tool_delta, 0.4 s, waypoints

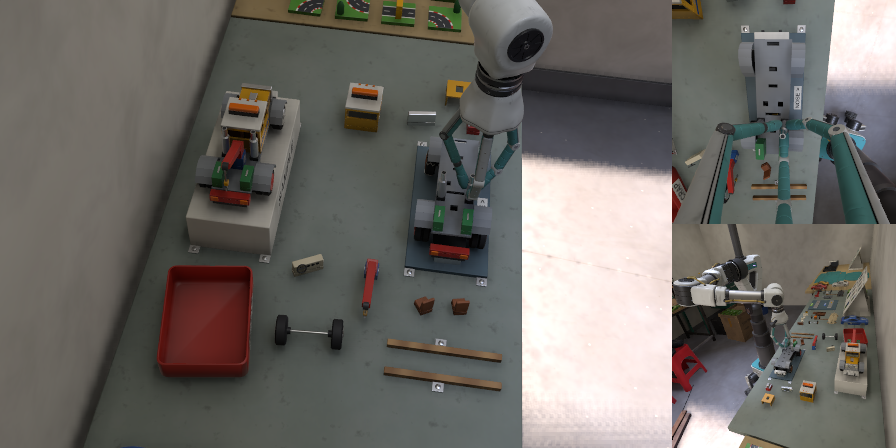R 231 917 790, 0 100 -1, 79 0 -62, 6, tips 0 -10 198, 8 5 199, -9 5 198. Camera 1016, 3 79 61, 100 -3 0

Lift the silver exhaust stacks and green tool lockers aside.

R467442491503499499507t500518493i478486489m521488490
